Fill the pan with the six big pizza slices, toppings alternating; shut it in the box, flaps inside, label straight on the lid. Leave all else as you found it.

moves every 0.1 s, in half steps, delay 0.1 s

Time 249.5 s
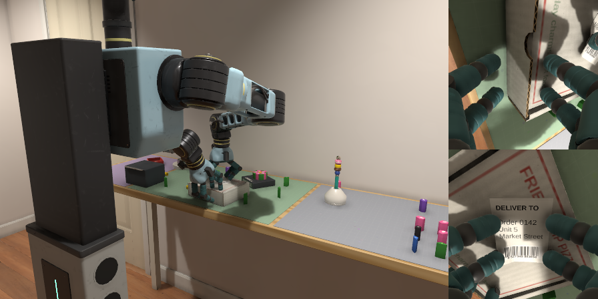C513 R497598549499600502593500537034t519475610i519525610m481525610r481475609e529524482 L488599523532585541552448567039t519526631i519472631m481472631r481526631e408549545

R499498496501502493500t500503498i500496498m500496498r500505498 L494510494t500503500
Rt500503498i500495498m500495498r500506498 L496510496r500499500
R500498497501500496500t500500501i500499500m500499500r500501500 L497510497
R503496497t500499501 L499510499
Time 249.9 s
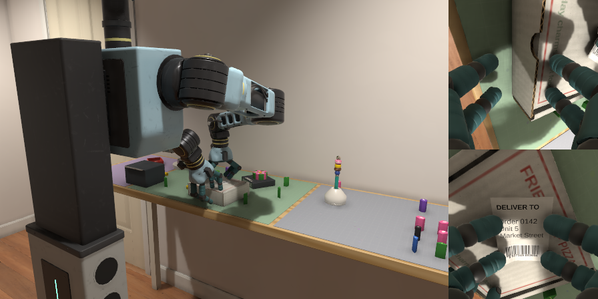C513 R496598549503600502593497536028t519478608i519522608m481522608r481477609e528523482 L487600523532586539554450568046t519532631i519470631m481470631r481532631e408549545

Rm500502501
Rr500499500 Li500501500m500501500r500497500
Ri500501500 Lt500496500i500506499m500506499r500493499
Lt500493499i500511498m500511498r500488498
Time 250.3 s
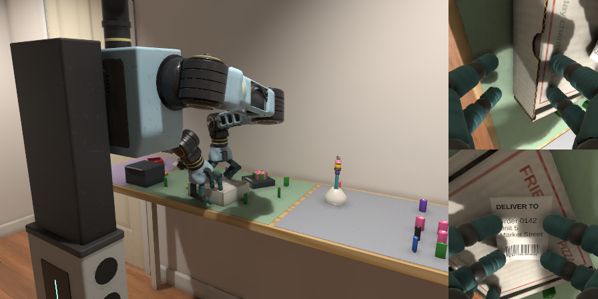C513 R497598549504600503593496536030t519477609i519523609m481523609r481476609e528523482 L487600522532586539554449568046t519532631i519470631m481470631r481532631e408549545

hold
Li500503499m500503499r500491499
R500500497496500499500 Lt500496500i500497501m500497501r500494500
R501500499491500497500r500501499 Lt500497500i500495501m500495501r500495500
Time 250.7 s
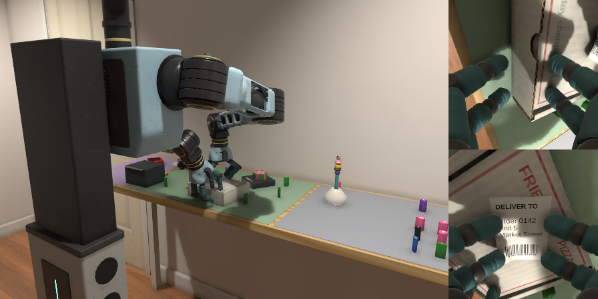C513 R497598549504600503593496536031t519477609i519523609m481523609r481476610e529523482 L487600523532586540554449567035t519531630i519479629m481479630r481531630e408549545

R503500497486500494500 Li500495501m500495501r500496500
R503500497483500492500 Lt500498500i500496500m500496500r500497500
R504500499480500492500 Li500497500m500497500
R504500499480500492500 Li500497500m500497500r500497500
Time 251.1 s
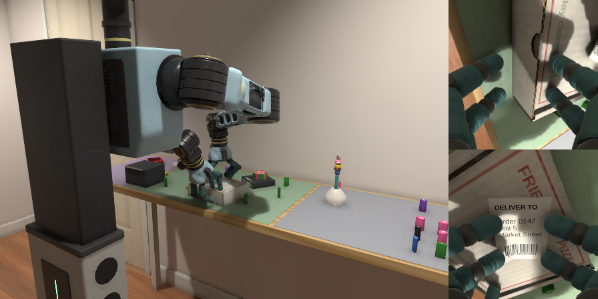C513 R497598549506600496593496536031t519477609i519523609m481523609r481475610e525523484 L487600523532586540554449567041t519532631i519474630m481474631r481532631e408549545

R504498499482498493500r500502499
R503498497484498493500 Lt500496500i500502500m500502500r500494500
Rr500503499 Lt500493499i500506499m500506499r500490499
R503500497494500497500r500504498 Lt500492499i500507499m500507499r500489499
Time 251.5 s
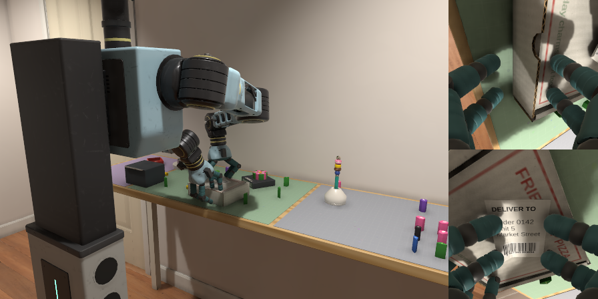C513 R497598549510598486593496537031t519477609i519523609m481523609r481475610e518523488 L487600523532586540554449567044t519532631i519472630m481472630r481532631e408549545

Lt500493499i500504499m500504499r500490499
Lt500495500i500499500m500499500r500493499
Rr500504498 Lt500497500i500497501m500497501r500495500
Li500496501m500496501r500496500
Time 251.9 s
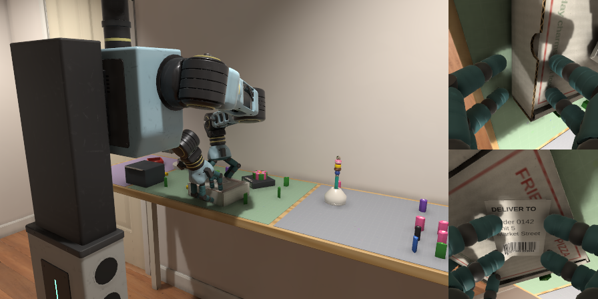C513 R497598549511598483593496536031t519477609i519523609m481523609r481475609e516523489 L487600523532586540554449567038t519531631i519477630m481477630r481531631e408549545

L499504499t500498500i500496501m500496501r500497500
Rr500504499 L499492499499502501500
L500478497501504499500t500493499i500507499m500507499r500489498
L501468496506510494500t500486497i500519495m500519495r500479495
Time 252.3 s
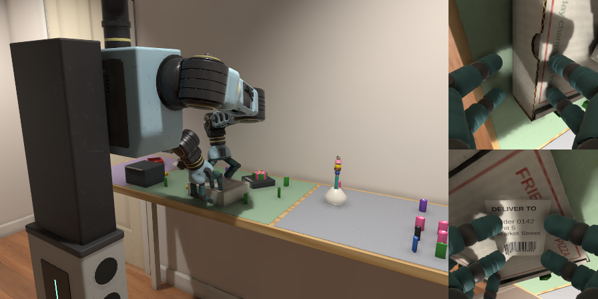C513 R497598549511598483593496537031t519477609i519523609m481523609r481476608e516523489 L487599523532586539554449567042t519531631i519473631m481473631r481531631e408549545

L503462494511514489500t500480494i500529489m500529489r500470489
R501500496 L503464494517518486500t500480494i500528488m500528488r500472489
Rr500502500 L503468497517522486500t500505503i500492504m500492504r500507504
L506474500515524484500t500509505i500482508m500484507r500514507
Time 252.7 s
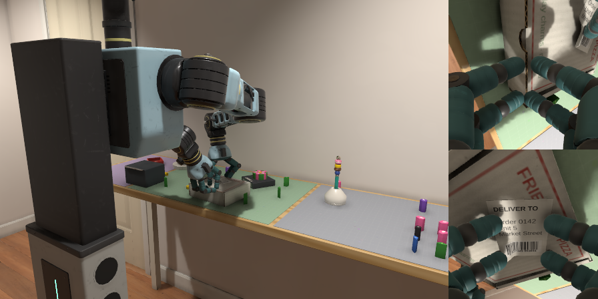C513 R497598549511598483593496537031t519477609i519523609m481523609r481478608e517523489 L488594522539582541556443561000t519511626i519498623m481495624r481507624e407547547

Rr500501500 L510480504513524487500t500507505i500484508m500487506r500511506
L513488510510526490500t500501501i500493503
L516494515508528491500i500500501m500501500r500499500
Rr500500501 L517500520504528493500t500493497i500512496m500512496r500488496
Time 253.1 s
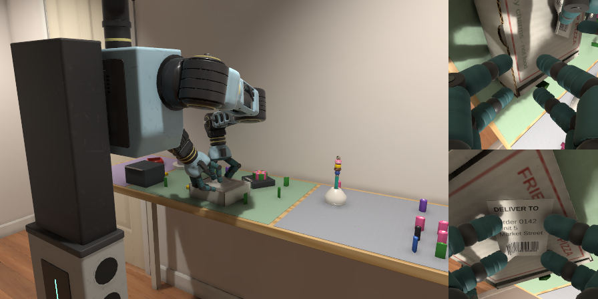C513 R498598549511598483593496537031t519477609i519523609m481523609r481478608e517523489 L489590523550576541559435548021t519519631i519482631m481482631r481518631e404545550

L520504520503528494500t500498499i500503499m500503499r500497499
L521504521501526496500t500492498i500511496m500511496r500488496
Rr500499500 L521506521501520499500t500502501i500498501m500498501r500502501
L521506521501514499500t500495499i500510497m500510497r500490497
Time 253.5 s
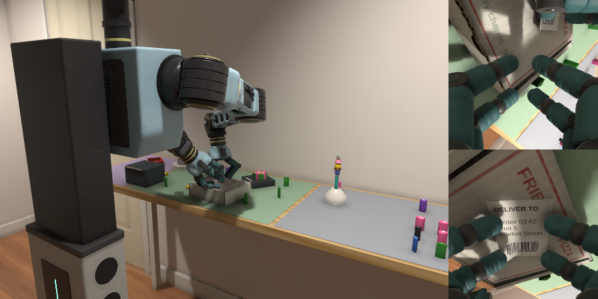C513 R498598549511598483593496537031t519477609i519523609m481523609r481477610e517523489 L493591527560573533564432536007t519513629i519490628m481490628r481510629e400540554

L520506520501508499500t500501502i500495503m500495503r500505503
L520506520t500497499i500504499m500504499r500496499
L517506514t500502502i500493503m500493503r500507503
Rr500501499 L511504508500502500500m500495502
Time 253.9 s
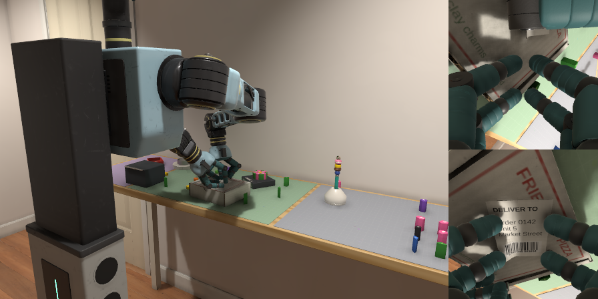C513 R498598549511598483593496537031t519477609i519523609m481523609r481476609e517523489 L496592530561573531565431533006t519513630i519491629m481491629r481509629e400539555

hold
hold
Lr500501500
hold
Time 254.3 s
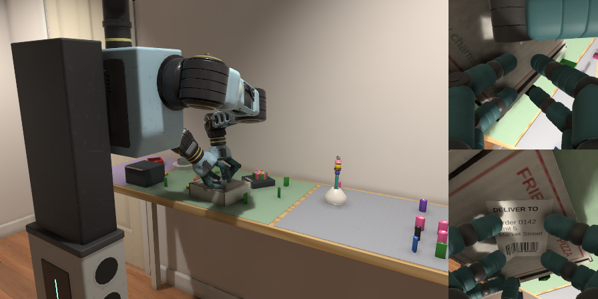C513 R498598549511598483593496537031t519477609i519523609m481523609r481477609e517523489 L498592531562573530565431532012t519514631i519486631m481486631r481514631e400539555

hold
R500498497496500499500
R501498499491500497500
R501498499489500494500
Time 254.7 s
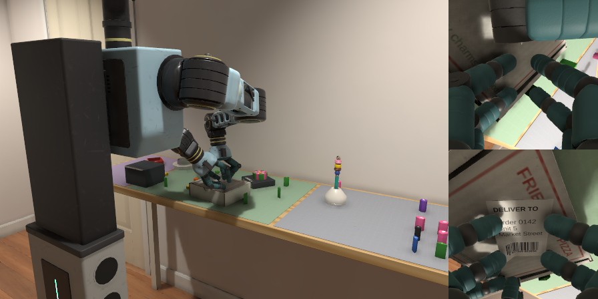C513 R498598549512598482593496537031t519477609i519523609m481523609r481477609e515523490 L498592531562573530565431532012t519514631i519486631m481486631r481514631e400539555

R501498501487498493500
R501498501486500494500
R501498501486500494500r500500501
R501498501486500494500
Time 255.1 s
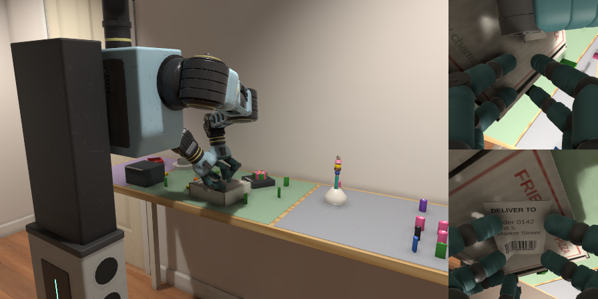C513 R498597549514596475593496537031t519477609i519523609m481523609r481477609e508523492 L498592531562573530565431532012t519514631i519486631m481486631r481514631e400539555

R500498500489500494500
hold
R500500497
Rr500500499
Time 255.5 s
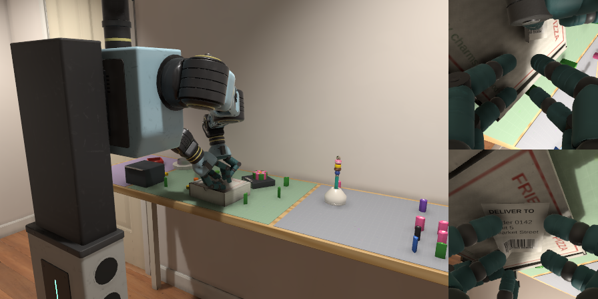C513 R498597550516594469593496538031t519477609i519523609m481523609r481477610e501524494 L498592531562573530565431532012t519514631i519486631m481486631r481514631e400539555

R500500497499500499500t500499501
hold
hold
hold
